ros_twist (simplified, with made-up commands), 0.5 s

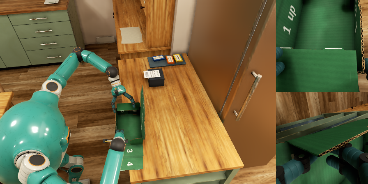R 452 -26 886, 4 66 -75, 12 74 66, 9, tips 0 -14 146, 12 12 146, -12 13 147. L 495 161 923, 20 -62 -76, -96 4 -29, 110, tips 0 65 146, 12 -63 147, -12 -63 147. Base. Camera 490 -683 1898, 8 70 -71, 99 -14 -3

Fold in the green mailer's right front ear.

right_twist: {linear: {x: 0.022, y: -0.047, z: 0.075}, angular: {x: 0.00, y: -0.04, z: 0.01}}
right_gripper: {position: 0.011}
right_thumb: {thumb_x: 0.000, thumb_y: 0.000, thumb_z: 0.000}
right_index: {index_x: 0.000, index_y: 0.000, index_z: 0.000}
right_middle: {middle_x: 0.000, middle_y: 0.000, middle_z: 0.000}
left_twist: {linear: {x: 0.000, y: 0.000, z: 0.000}, angular: {x: 0.00, y: 0.00, z: 0.00}}
left_gripper: {position: 0.095}
left_thumb: {thumb_x: 0.000, thumb_y: 0.000, thumb_z: 0.000}
left_index: {index_x: 0.000, index_y: 0.000, index_z: 0.000}
left_middle: {middle_x: 0.000, middle_y: 0.000, middle_z: 0.000}
cmd_vel: {linear: {x: 0.000, y: 0.000}, angular: {z: 0.000}}
